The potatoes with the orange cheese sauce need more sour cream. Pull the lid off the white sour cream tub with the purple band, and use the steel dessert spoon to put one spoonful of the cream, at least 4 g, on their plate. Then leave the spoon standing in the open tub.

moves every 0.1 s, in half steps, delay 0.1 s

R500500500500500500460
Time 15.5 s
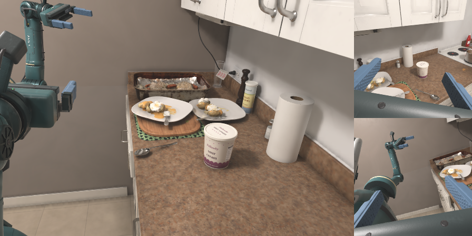C526 R441537355480507598598508520110e451603274 L416527495595507470469528409110e359595497

R506506505499502496460 L510506497
R516514512497504490460 L524516490499500503500
R533528525497506482460 L545530482498502507500
R547540538494510475460 L565546473499502509500
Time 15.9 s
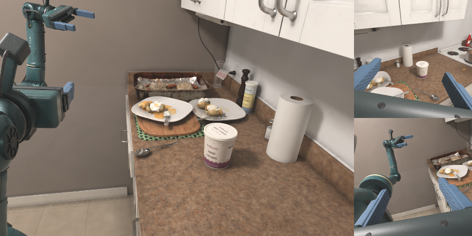C526 R445540358483510598599501517079e451604275 L421530493595509469468527409110e360597497

R555550543492512469460 L580554467499502509500
R560552546491514465460 L585558465497504509500
R562552546491514465465 L585558465497504509500
R562550546493514464500 L585558465497502511500
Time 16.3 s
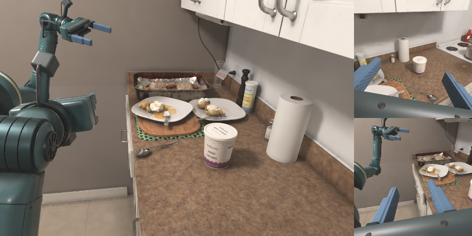C526 R457550368496518598597478508043e452607278 L439542486593515467464523410110e361602495

R560550546493514464500 L585558465499502511500
R560550546491514465500 L584558466499502509500
R560550546491514465500 L584558466497502509500
R562550546494514466500 L584558468497502509500
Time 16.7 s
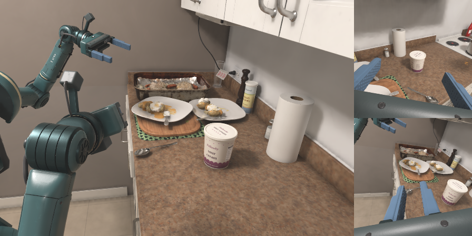C526 R471561378511523597588453501026e452610282 L457554477591521464461518410110e360601496

R560548544494514466500 L584556468499502509500
R559548542492514467500 L582556468499502509500e513452515
R557546541492512467500 L580554473497500509500e533468511
R559546542492512467500 L580554475497500509500e559494502
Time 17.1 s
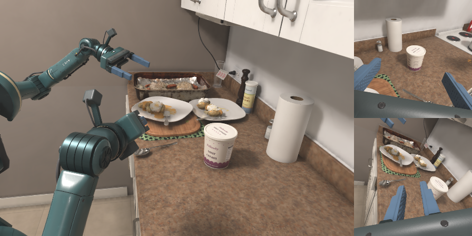C526 R485572389528523593572430496026e452613287 L477568469588528462457513410110e364593499

R560546544494514466500 L582556473497502509500e579520492
R560546544494514466500 L583556470497502509500e588536481
R559546542492514467500 L584556468497502511500
R560546544492514467500 L586556467497502511500
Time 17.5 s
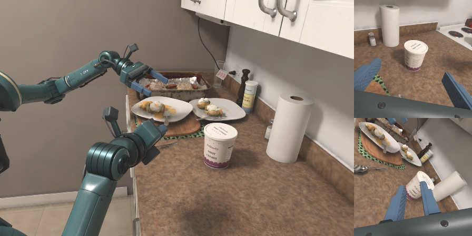C526 R497581397541520589554416494026e451617293 L493579462585533459454509411110e382599495

R560546544494514466500 L586558467497502509500
R560546544493514464500 L586558467499502509500
R560546544493514464500 L584556468499502511500
R560544544494514466500 L582556468497502511500
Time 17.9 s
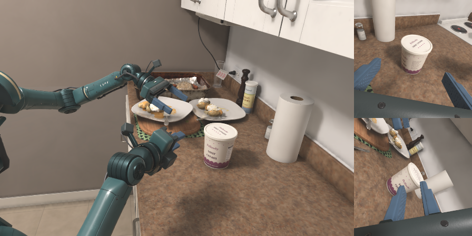C526 R512592408556511582527404495026e450621302 L513592453581540456451503413110e399604487

R559544542492514467500 L571550474499500509500
R559542542492512467500 L553536481500500506500
R551536536495512470500e483520560 L532520490499500503500
R536526527497510478500e479522555 L515508495
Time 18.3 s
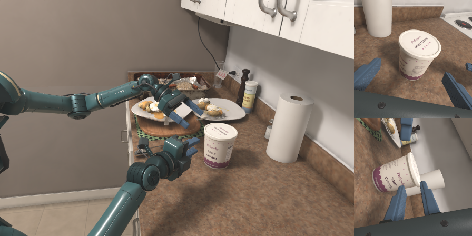C526 R522600416564503577506400499026e448625314 L523599449579542456451500413110e410605480

R522518516498506488500e481518541
R512506505e490508522
hold
R500498500500500500500
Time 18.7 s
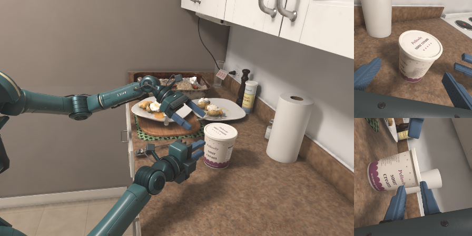C526 R525602418566500575500400500026e446627319 L523599448579542456451500413110e410605479

hold
L504504499
L510512493
L522524483499500498500
L533538471
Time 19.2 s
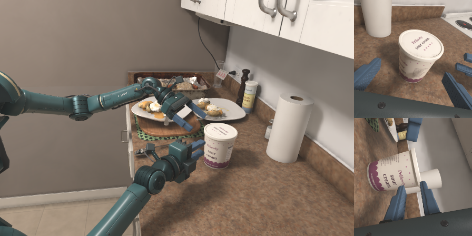C526 R525602418566500575500400500026e446627319 L526602447579542455451500413110e412606477

L542548466497500497500
L547552462496500495500
L546552465
L543546470499500496500
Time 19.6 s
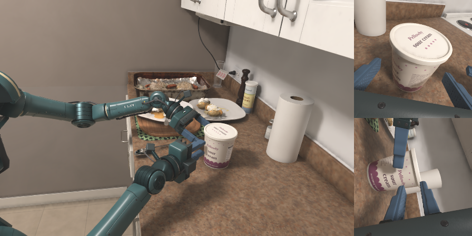C526 R525602418566500575500400500026e446627319 L535613439580539454451500413110e418610469

L538536475
L529530480
L523522487
L516516491
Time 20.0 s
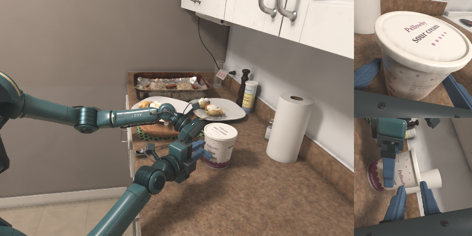C526 R525602418566500575500400500026e446627319 L542619434581538454451500413110e423610462

L511508495
hold
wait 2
L500500500500500500495
hold
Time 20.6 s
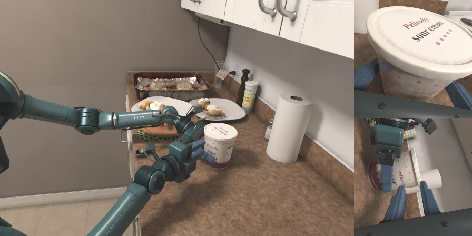C526 R525602418566500575500400500026e446627319 L543620433581537454451500413109e424610461

L500500500500500500495
L500500500500500500495
hold
L500500500500500500495
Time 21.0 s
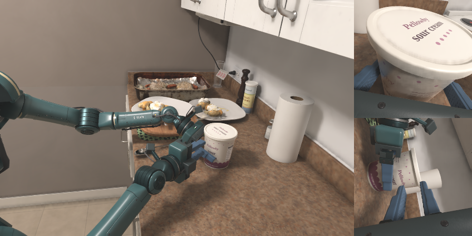C526 R525602418566500575500400500026e446627319 L543620433581537454451500413100e424610461

hold
L500500500500500500495
hold
L500500500500500500495
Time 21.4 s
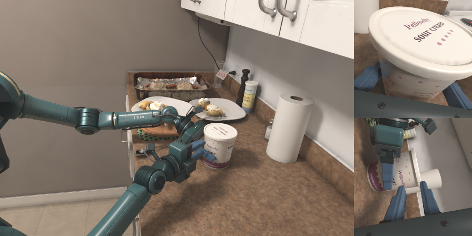C526 R525602418566500575500400500026e446627319 L543620433581537454451500413093e424610461

L500500500500500500504
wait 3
R507498508
R515494521e505492528
R525488534e505484549
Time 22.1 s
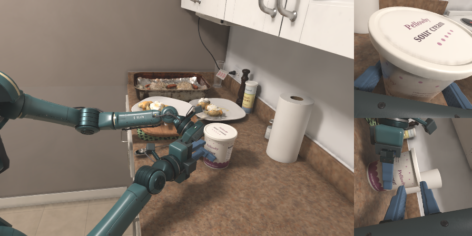C526 R526602420566500575500400500026e446626322 L543620433581537454451500413092e424610461

R534488542e506476559
R534488542e507470556
R527494533500502500500e506474546
R520496523e505480528
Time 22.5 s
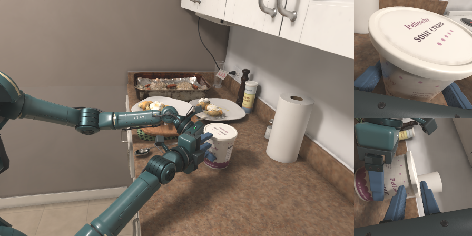C526 R533599428565500576500400500026e448620333 L543620433581537454451500413092e424610461

R512498513
R508500506 L496502495
R506502505500500500493 L496502493
hold
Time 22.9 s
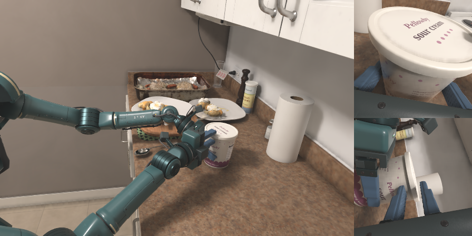C526 R534599430566500575500400500026e449619335 L544620434581537455452499412093e424610461

R505500503502500499493
R503498501502500499493
hold
R503502503499500498495
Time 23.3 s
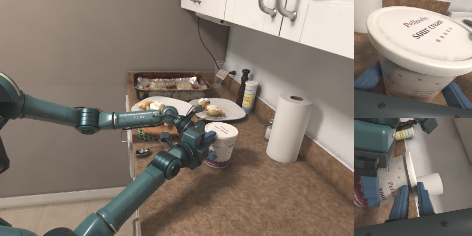C526 R534599431566500575500400500014e449619335 L544620435581537456452499412092e424610461

hold
R505506503498500501496
hold
hold
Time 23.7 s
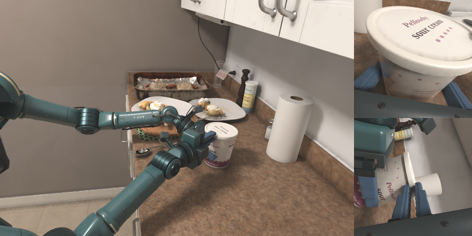C526 R534598431566499575500400500009e449619335 L544620435581537456452499412092e424610461

hold
R505506503498500501497
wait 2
R503502501 L495504491
R502498499 L495506491
R499488496 L497508490
R498478492 L498512492
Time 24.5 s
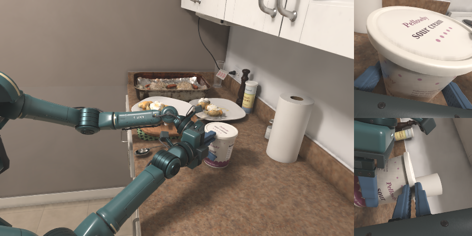C526 R534598430566500575500400500009e449619334 L544620434581537455452499412092e424610461

R494468494
R491458492503500497500 L496512501
R489452491 L497512505
R488460489 L499506504
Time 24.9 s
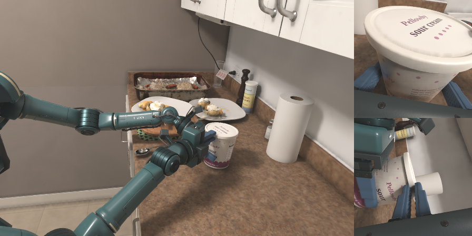C526 R533592429566500575500400500009e449618334 L543621433581537454451500413092e424610461

R496488493 L500500500499498503504
R497492497 L500498500
R497496499
hold
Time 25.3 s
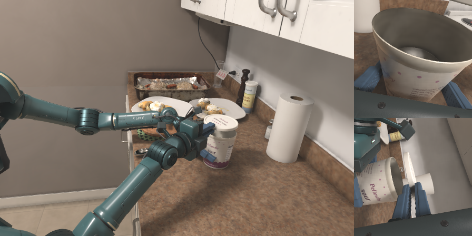C526 R532589428566500575500400500009e449619333 L543621433581537455451500413091e424610461

hold
R500500500
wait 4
L500496500
hold
hold
R507500483498500501500 L500496500500500500519
R516500464497502503500
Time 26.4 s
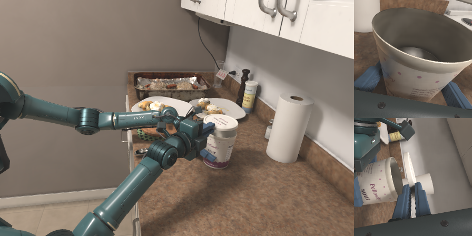C526 R533589425566501575501400501009e450619332 L543620434581537455451500413100e424610461

R527498437495502506500
R536500420492504509500 L500504500
R540502408490504509500
R539508410490504509500e517488440 L498500501
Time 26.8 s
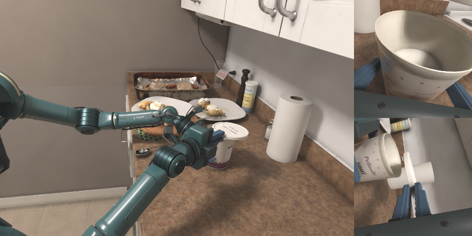C526 R539590410568508573506400506009e454617320 L543620433581538455451500413110e424610461

R532526429489504512500 L493496504
R522550451487506512500 L484490509
R513572473485508513500 L469476516
R507588487484508515500 L457462522
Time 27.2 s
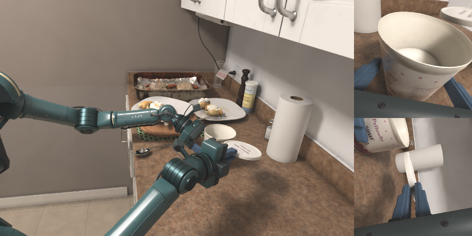C526 R545599399569521569515402514009e454617313 L540618436581538455452500413110e421610465

R503588495484506515500 L450448526
R503586495486506515500 L444438530
R503566495489506512500 L442430530
R501546497490504509505 L446432529
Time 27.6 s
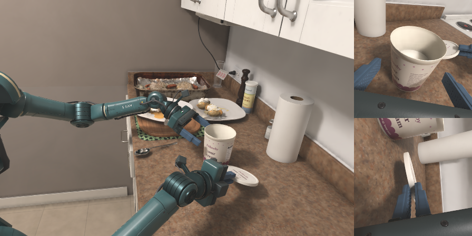C526 R545617398569535563526406523009e453619314 L528605442581538455452500412110e412609475

R499530496490502509500 L458446521
R496522495489500512500 L473464515
R494526494484500517500 L488482508
R494530495481500520500
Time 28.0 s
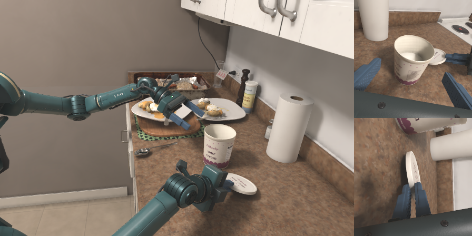C526 R544622396566546559534411530010e454618315 L521597446581538455452500413110e408606480

R497528497483500520500e510482520
R499516498488500514508
R497508499492500509500
hold
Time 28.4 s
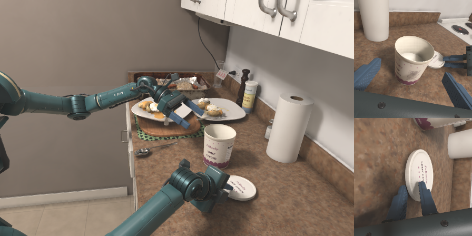C526 R544626396560558554544419539022e456614318 L522597446581538455451500413110e408606480

R500502500
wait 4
L500502500
hold
hold
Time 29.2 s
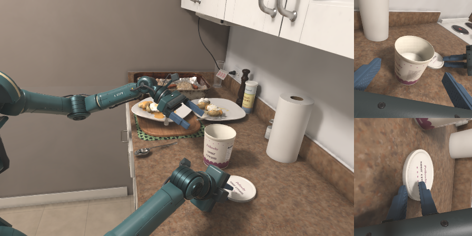C526 R544626396560559554544419539022e456614318 L522597446581538455451500413110e408606480

hold
R492498494 L492494500497500505495
R483490486500500500507 L481486500491498511500
R476470478 L465474496485496519495
R472450477 L453466496481496525495e490486514
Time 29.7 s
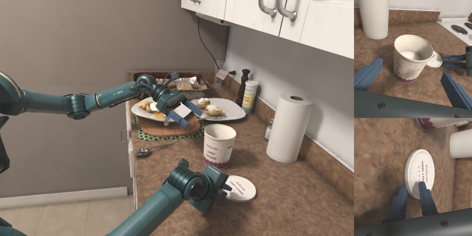C526 R541625394561559554544419539028e455616314 L519595445579540454452493412102e407604482

R469442489504504505500 L446462496477494528495
R468446504505508511500 L446464496476494531495
R465466521511512515500 L446462496476494531495
R457488536515518521500 L446460494476496531495
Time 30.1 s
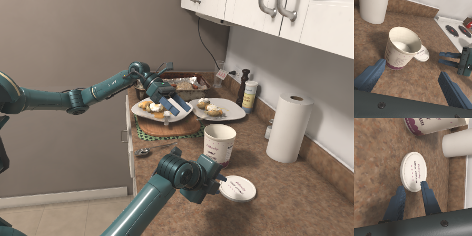C526 R533613393559560553551421532029e456615313 L506586445570550449462466414092e405600485

R451502545516520524500 L446462494476496531495
R449506545516522524500e496504526 L446462496476494531495
R451508545518522524500e502494512 L446460494476494531495
R451506545518520524500e507488508 L447460491476496531495
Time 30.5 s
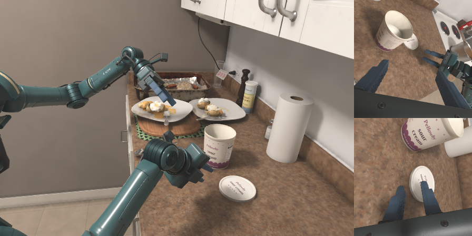C526 R524614402557564552567427516029e455616319 L495579444561555443473447420082e404594488

R451508545518520526500e505492515 L448460493477496528495
R449506545518522526500e502494520 L446460496476494531495
R449504545517522526500e502488520 L444458494476494531495
R451506545517520526500e504486520 L446460494476496531495
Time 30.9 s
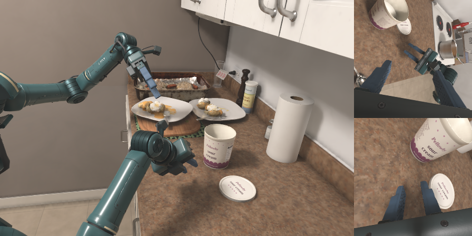C526 R513615411554567552580440495029e455614322 L484570443551557436491430430072e402590490

R451508545518520526500e501492523 L446460494476496531495
R450506547518522526500e499492525 L448460493476494531495
R450504547518522524500e496494528 L446458494477494528495
R451506545516522524500e496492528 L450460495479496527495
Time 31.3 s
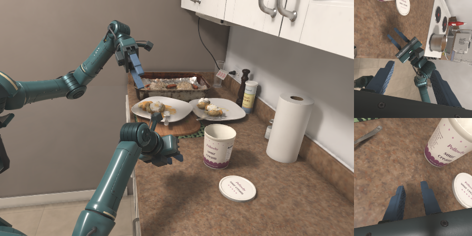C526 R503616421549569553587458475029e455612328 L472561442540556428511419443062e400586492

R451506545517520526500e496494528 L461470495482498522495
R449504545518520526500e496492528 L474480496488498514495
R449506545518522526500e494494527 L487490498494498508495
R449504545518522526500e496490526 L496496499499500503495
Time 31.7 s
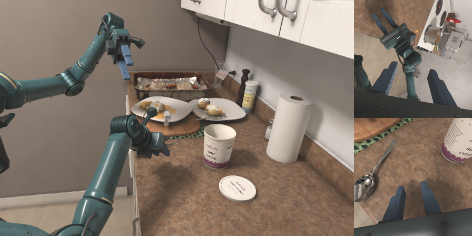C526 R492617431544571555588479457029e454610334 L464556441534553423524416452052e399585493

R453506544516520524500e499484525 L500502500500500500495
R456504541515520522500e503480522 L502502499500500500495
R464502532512516519500e501484516 L500500500500500500495
R477502522508510512500e499492511 L500500500500500500495
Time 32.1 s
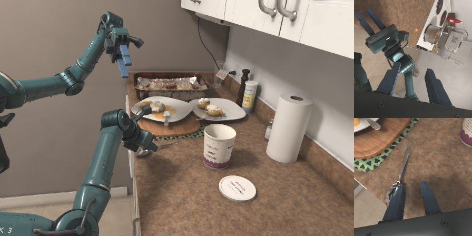C526 R482618440540572557582500443029e454607339 L464556441534553423525416453042e399585493

R489502512504504505500e500496506 L500500500500500500495
R495500504 L502500499500500500494
hold
L500500500
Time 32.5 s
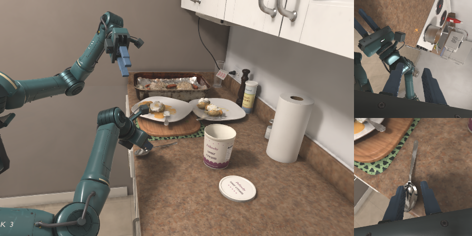C526 R480619442539572557580504440029e454606340 L464555441534553423525416453034e399585493

R500502500
R502506506
R502510514500502500500e502488506
R503516522e505478509
